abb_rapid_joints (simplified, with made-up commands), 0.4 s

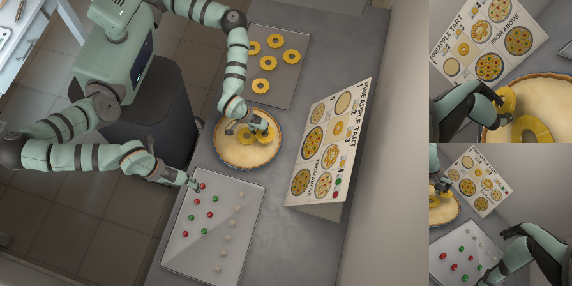R joints 50 135 -34 129 121 -49 45, 415 -377 269, 0 0 -100, 100 0 0, 81, tips 13 -10 103, 20 89 104, 5 90 105. L joints 100 18 -85 79 83 -98 128, 566 -71 70, -1 1 -100, -98 -17 1, 8, tips 13 -25 104, 13 -52 105, 6 -38 53. Torso joints 180. Base. Camera 694 -605 1293, -20 34 -92, 94 32 -9
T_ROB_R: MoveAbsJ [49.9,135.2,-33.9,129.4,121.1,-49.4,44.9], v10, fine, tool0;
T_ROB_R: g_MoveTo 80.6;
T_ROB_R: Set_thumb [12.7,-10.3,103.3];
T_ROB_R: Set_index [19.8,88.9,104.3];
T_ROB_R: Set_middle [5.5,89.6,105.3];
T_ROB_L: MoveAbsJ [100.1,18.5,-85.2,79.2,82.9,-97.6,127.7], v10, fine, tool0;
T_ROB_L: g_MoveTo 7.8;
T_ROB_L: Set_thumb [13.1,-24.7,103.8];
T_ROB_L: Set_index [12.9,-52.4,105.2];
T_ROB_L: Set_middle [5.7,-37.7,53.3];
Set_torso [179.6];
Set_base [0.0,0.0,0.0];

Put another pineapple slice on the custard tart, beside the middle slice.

T_ROB_R: MoveAbsJ [49.8,135.2,-33.6,129.4,121.1,-49.4,45.1], v10, fine, tool0;
T_ROB_R: Set_thumb [12.6,-10.3,103.3];
T_ROB_R: Set_index [19.8,89.0,104.3];
T_ROB_L: MoveAbsJ [100.4,7.0,-84.8,65.2,82.0,-96.6,126.4], v150, fine, tool0;
T_ROB_L: g_MoveTo 0.0;
T_ROB_L: Set_thumb [13.9,-35.6,100.4];
T_ROB_L: Set_index [14.6,-41.2,101.7];
T_ROB_L: Set_middle [5.7,-37.7,53.2];
Set_base [-0.2,0.0,0.0];
